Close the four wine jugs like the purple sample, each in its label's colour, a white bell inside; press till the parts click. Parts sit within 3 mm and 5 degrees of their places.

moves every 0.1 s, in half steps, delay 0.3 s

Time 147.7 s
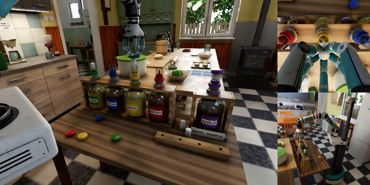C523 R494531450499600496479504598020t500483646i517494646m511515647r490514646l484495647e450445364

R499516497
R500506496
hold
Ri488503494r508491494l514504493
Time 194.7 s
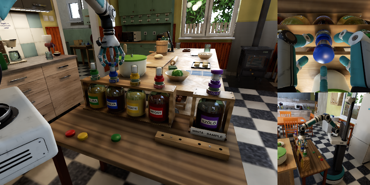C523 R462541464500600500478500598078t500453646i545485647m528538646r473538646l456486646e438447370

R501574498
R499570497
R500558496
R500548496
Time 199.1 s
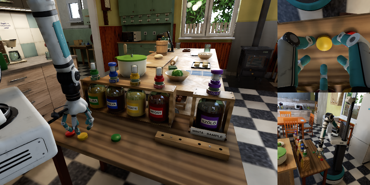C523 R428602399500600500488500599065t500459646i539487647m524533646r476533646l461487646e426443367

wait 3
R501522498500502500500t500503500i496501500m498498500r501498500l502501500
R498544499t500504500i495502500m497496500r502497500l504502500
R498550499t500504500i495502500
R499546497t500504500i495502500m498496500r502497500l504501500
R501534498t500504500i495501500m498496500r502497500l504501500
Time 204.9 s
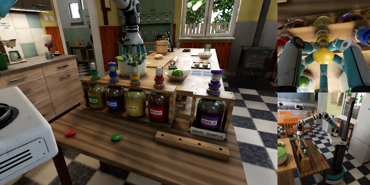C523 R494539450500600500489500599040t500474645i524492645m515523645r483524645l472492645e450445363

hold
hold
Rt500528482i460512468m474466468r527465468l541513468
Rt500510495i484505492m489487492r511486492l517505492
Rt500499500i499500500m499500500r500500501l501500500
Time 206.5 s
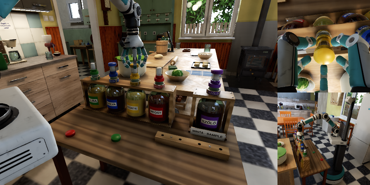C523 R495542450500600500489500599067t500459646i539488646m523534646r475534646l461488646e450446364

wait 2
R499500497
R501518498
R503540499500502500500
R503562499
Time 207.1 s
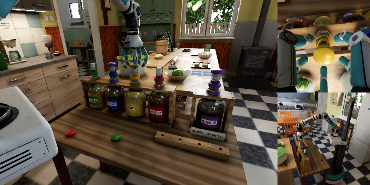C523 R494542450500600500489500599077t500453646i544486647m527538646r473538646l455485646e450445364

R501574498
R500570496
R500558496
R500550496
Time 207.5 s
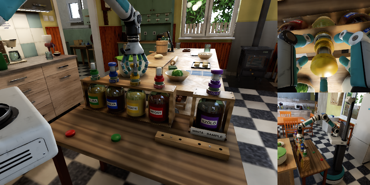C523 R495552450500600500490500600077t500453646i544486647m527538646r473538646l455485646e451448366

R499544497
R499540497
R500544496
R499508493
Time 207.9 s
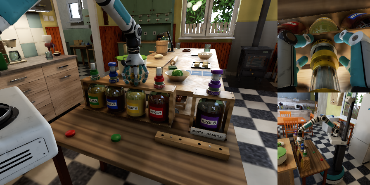C523 R495564450500600500490500600077t500453646i545486647m527538646r473538646l455485646e453453370

R499472493
R500466496
hold
hold
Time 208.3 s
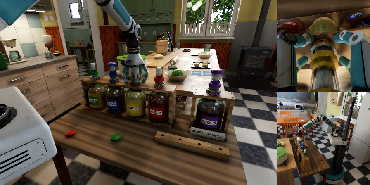C523 R495563450500600500490500600077t500453646i545486647m527538646r473538646l455485646e454453370

hold
R501496498
hold
R499496497
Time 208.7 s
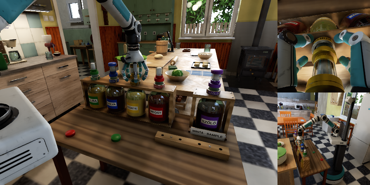C523 R495560450500600500490500600077t500453646i545486647m527538646r473538646l455485646e453451369

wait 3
R501474498t500503500i497501500m499497500r502497500l503501500
R501448498t500505500i495501500m498496500r503496500l504502500
R499424497l504502500
R499412497t500504499i494502499m497496499r503495499l506502499
R498410495t500517495i477508492m486481492r514480492l523507492
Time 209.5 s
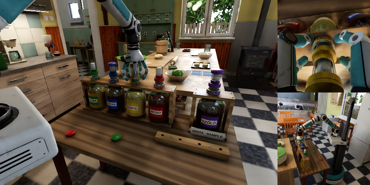C523 R495558450500600500490500600076t500454646i544486647m527538646r473538646l456486646e452451368

R495416487t500501500i499500500m499499500r500499500l501500500
R477432462500498500500r497504502
R460454432m506509504
R452484416500494500500
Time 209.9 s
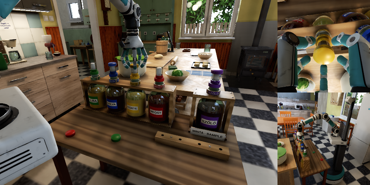C523 R494540450500600500490500600057t500463645i534489645m522530645r479529645l465489645e450445364

R452514414499492502500
R459542419499492502500
R467560427500492500500
R472572433500494500500
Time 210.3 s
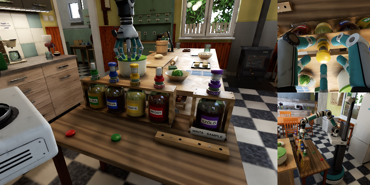C523 R487530438501600501488500599064t500460646i538487646m523533646r476532647l462488646e443434351

R478580440499496502500
R482586446499496502500
R485590450500496500500
R486590452
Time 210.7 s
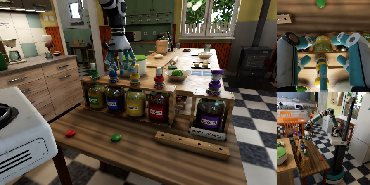C523 R479543422500600501482499598065t500460646i538487646m524533647r476533647l461487646e439429343

R487590455500498500500
R488592458
R490592458
R490592458
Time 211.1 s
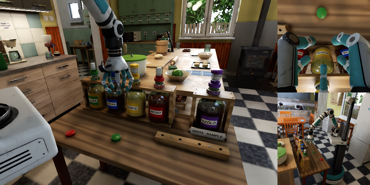C523 R475563411500600500480500598065t500460646i538487646m524533647r476533647l461487646e441430345

R490590458
R488582462
R490572467
R493554475
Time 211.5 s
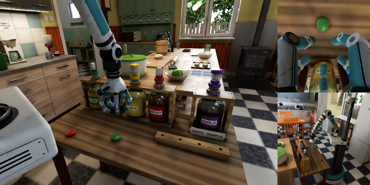C523 R473583403500600500479500598065t500460646i538487646m524533647r476533647l461487646e446436353

R495536481500498500500
R498518488
R500504496
hold
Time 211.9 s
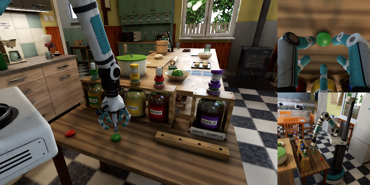C523 R471600396500600500479500598065t500460646i538487646m524533647r476533647l461487646e451443361

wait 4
R499500497
hold
hold
hold
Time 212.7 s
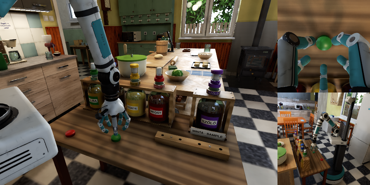C523 R471602395500600500478500598065t500460646i538487646m524533647r476533647l461487646e452445362

R499520497t500502500i497501500m498497500r502497500l502501500
R499544497t500504500i496502500m497496500r503496500l504501500
R499552497501502498500m497496500r503496500
R499546497t500504500i496502500m497496500r503496500l504501500
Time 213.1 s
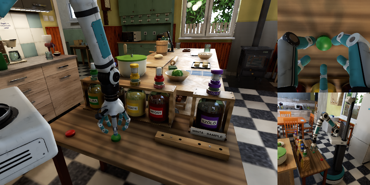C523 R470603395500600500478500598065t500460646i538487646m524533647r476533647l461487646e452445362

R499532497t500504500i496501500m497496500r503496500l504501500
R499518497t500504500i496501500m497496500r503496500l504501500
R501506498t500504500i496501500m497496500r503496500l504501500
Rt500504500i496501500m497496500r503496500l504501500
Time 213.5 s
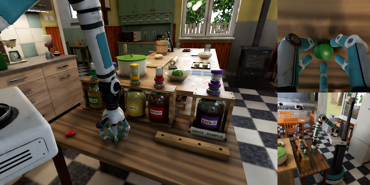C523 R470614395500600500479500598054t500464646i534489646m520528647r479528647l465489646e455452368

Rt500504500i496501500m497496500r503496500l504501500
Rt500499500i496501500m497495500r502498500l504501500
Ri501500500m500500499r500500499l504502500
Rt500509497i489504495m493489494r508489494l510504496
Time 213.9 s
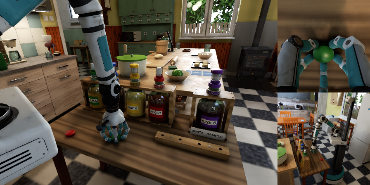C523 R470615395500600500479500598044t500469646i529490646m517524647r482524647l470490646e456455370

R499498497t500526487i467511479m479471478r522471478l532511480
R497482501t500538475i453516459m470460458r530460458l546516459
R492464508t500541469i451516452m469458450r531458450l549516452
R483446519t500540470i451516453m469458451r530458451l548516454
R476432531t500539471i452516454l548515455
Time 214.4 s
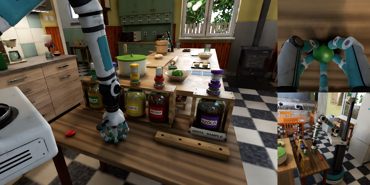C523 R470615395500600500479500598040t500470646i527491646m516522646r484522646l473491646e456455370

R468422543
R465420550m470458451r531458451
R463418554
R463418554
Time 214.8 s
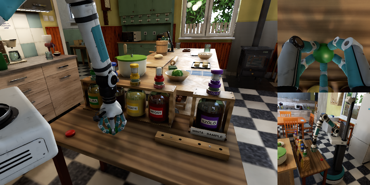C523 R467604399501600500479500598038t500472645i526491645m515522646r484521646l474492645e450447365

R465418555
R465420555
R466420557
R468420558
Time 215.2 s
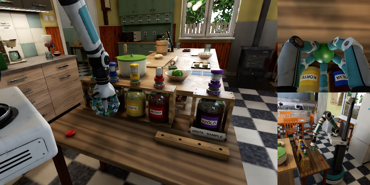C523 R459587411501600500479500598038t500472645i526492645m515522646r484521646l474491645e440438359

R470420559
R469422561
R470422563
R472424564
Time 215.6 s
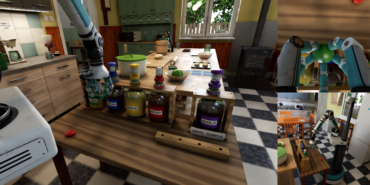C523 R451569424501600500479500598038t500472645i526492645m515522646r484521646l474491645e433434354

R473426567
R472428570
R473434573
R471440577
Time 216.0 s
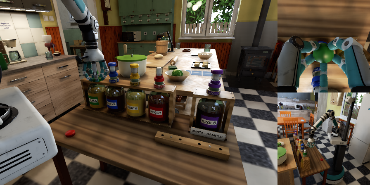C523 R445552439501600500479500598038t500472645i526492645m515522646r484521646l474491645e430433354

R471446581
R470454585
R470466579
R472476569i452515455l547516456
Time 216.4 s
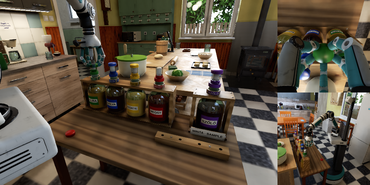C523 R439538455501600500479500598038t500472645i526492645m515522646r484521646l474491645e428438361

R479482554
R486488537
R493494517
hold
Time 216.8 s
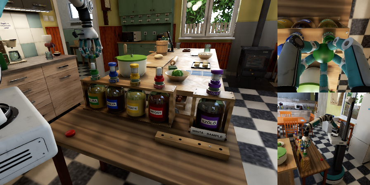C523 R432531473501600500479500598038t500472645i526492645m515522646r484522646l474492645e426448373

hold
hold
hold
R499514497
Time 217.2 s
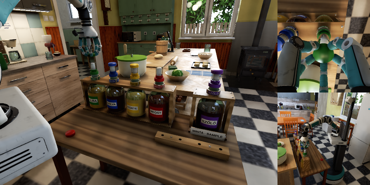C523 R430529479501600500479500598038t500472645i526491645m516522646r484522646l473492645e425453377

R499530497
R499538497
R500536496
R500526496
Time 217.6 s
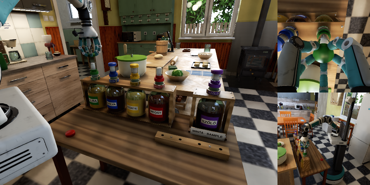C523 R430531479500600500479500598038t500472645i526491645m516522646r484522646l473492645e425453377

R500518496
R501512498
R501510498
hold
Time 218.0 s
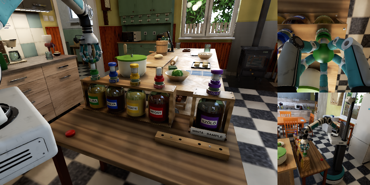C523 R430539478500600500479500598038t500472645i526491645m516522646r484522646l473492645e425454378

R500500496
hold
hold
Rt500531480i460514470m474464466r526464466l540512470
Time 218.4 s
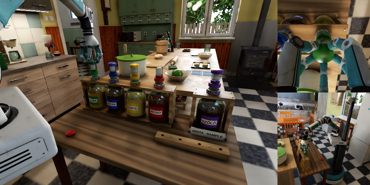C523 R430541479500600500479500598038t500472645i526491645m516522646r484522646l473492645e425455379

R501500498t500512495i484506493m489486492r511485492l516505493
Rt500499500i499500500m500499500r500500501l501500500
Ri500499500m501500500r500501500l500501500
Rl500500499
Rt500500499i500500499m500500499r500500499l500500499
Rt500498499i501500499m501502499r499501499l498500499
Rt500493500i507498500m505507500r495507500l493498500
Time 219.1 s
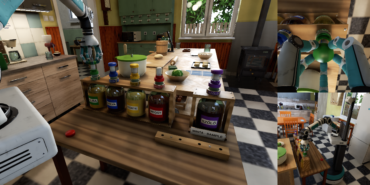C523 R430541479500600500479500598043t500469646i529490646m517523647r483523647l472491646e425455379

Rt500487501i512497501m508512500r491512500l488496501
Rt500486501i514496500m508512500r491512500l487495501
Rt500490501i511497500m506509500r493509500l490496501
Rt500496501i506498501
hold
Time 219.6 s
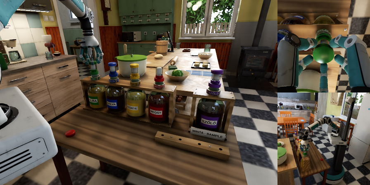C523 R430542479500600500479500598058t500462645i534489646m521529646r479529646l465489645e425455379

hold
R500502496
R500518496
R500538496
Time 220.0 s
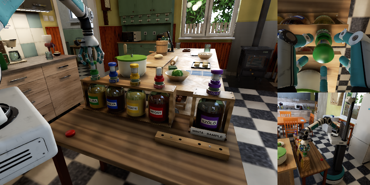C523 R430541479500600500479500598078t500453647i545485647m527538646r472538646l456485646e425455379

R500562496
R499574497
R500570496
R502558496
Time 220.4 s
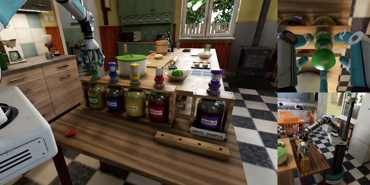C523 R430548478500600500479500598078t500453647i545485647m527538646r472538646l456485646e425456380

R502548496
R499544497
R499542497
R500544496497500501500
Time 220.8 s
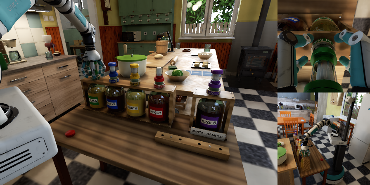C523 R430563478500600500479500598078t500453647i545485647m527538646r472538646l456485646e426461383

R501510494
R501474494
R500466496
hold
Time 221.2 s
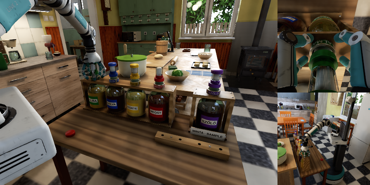C523 R430564479500600502479498598078t500453647i545485647m527538646r472538646l456485646e426462384

R501490494
hold
hold
hold
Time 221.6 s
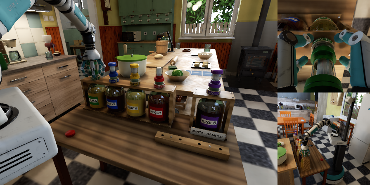C523 R430560478500600500479500598078t500453647i545485647m527538646r472538646l456485646e426460383

R499474497t500504500i496501500m499498501r502498501l503501501
R500448496t500505500i495502500m498497501r503497501l504502501
R502422496t500505500i495502500m497496500r503496500l505502500
R502410496t500505499i494502498m496495498r504495498l506502498
R499406493t500516495i479507492m487482493r513482493l521507492
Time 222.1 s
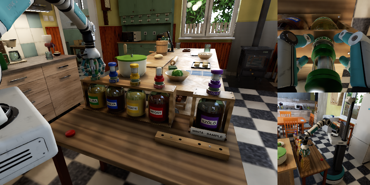C523 R430556478500600500479500598076t500455647i543486647m527537647r473537647l457486647e426459382

R496412483t500502500i497501500m499498500r501498500l503501500
R488430451t500496501i505498502m503503502r497503502l495498502
R479454417m506508503
R477488398
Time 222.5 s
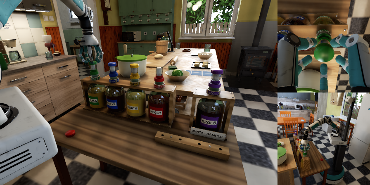C523 R430538478500600500479500598049t500467644i530490643m519526643r481526643l470490643e425454378

R477520396
R478550405
R479568417
R481578424
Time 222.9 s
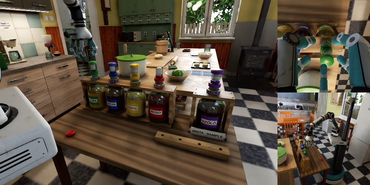C523 R426531460500600501479499598065t500459646i538487647m524533646r476532647l461487647e424440364

R483582429
R483586434
R484590436
R483590438
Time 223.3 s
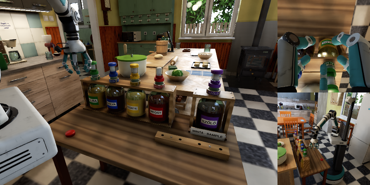C523 R421547443500600500479500598065t500459646i539487647m524533646r476533647l461487647e422433354

R483590438500498500500
R483590438
R483588438
R481588437
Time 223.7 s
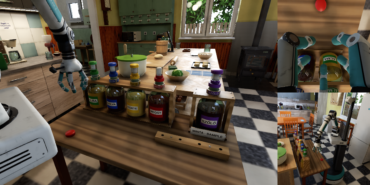C523 R418567429500600500479500598065t500459646i539487647m524533646r476533647l461487647e420433355

R483586438
R483578443
R485568450
R489552460
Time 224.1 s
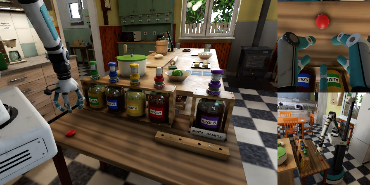C523 R414587416500600500478500598065t500459646i539487647m524533646r476533647l461487647e418437361

R493534471
R496516485
hold
hold
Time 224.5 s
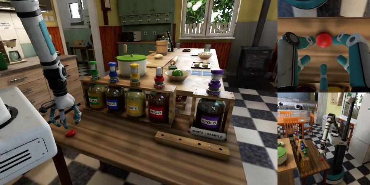C523 R411601406500600500478500598065t500459646i539487647m524533646r476533647l461487647e415443368

hold
R501520498t500503500i497501500m498498500r502497500l503501500
R499544497500502500500t500504500i495502500m497497500r503496500l505502500
R499552497t500504500m497497500r503496500
R500546500t500504500i495502500m498496500r503496500l505502500
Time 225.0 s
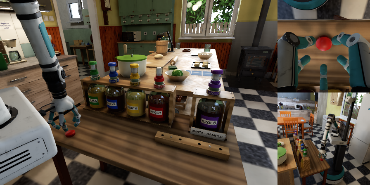C523 R410602405500600500478500598065t500459646i539487647m524533646r476533647l461487647e415444369

R502532496t500504500i495501500m498496500r503496500l505502500
R501518498t500504500i495501500m498496500r503496500l505502500
Rt500504500i495502500m497497500r503496500l505501500
Rt500504500i495502500m497497500r503496500l505501500
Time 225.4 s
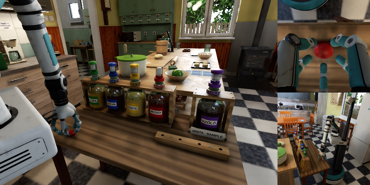C523 R410613405500600500479500598056t500464646i534489647m521530646r479529647l466489647e414452376

Rt500504500i495502500m497497500r503496500l505501500
Rt500504501i500500499m498496501r501500500l501500500
Rt500507497i488504495m494491496r507490495l511504495
Rt500523487i466511479m481473480r521471479l533511479
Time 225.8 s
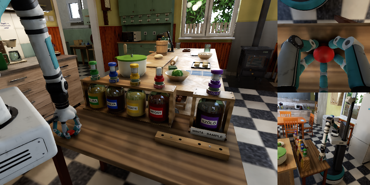C523 R410615405500600500479500598046t500469646i529491647m518526646r482524647l471491647e413454378

R501496498t500536474i452516458m471461459r530459458l548516458
R506482501t500539470i449516450m470458452r532457450l550517450
R514464502i450515451m471459453l550516451
R532446507i450514453m471458454
